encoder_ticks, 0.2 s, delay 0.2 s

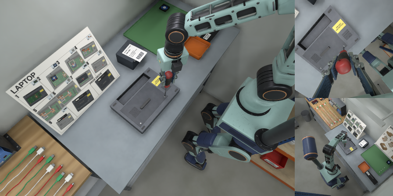R joints -25 6 3 116 0 58 60, 369 179 198, 0 0 -100, -52 -85 0, 31. Torso joints 356. Base. Camera 179 574 884, 27 -36 -89, -79 -61 0
1766,2113,2086,3373,2043,2708,2729,31,356,0,0,2048

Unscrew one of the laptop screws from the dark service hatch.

1733,2118,2051,3365,2046,2713,3335,0,356,0,0,2048
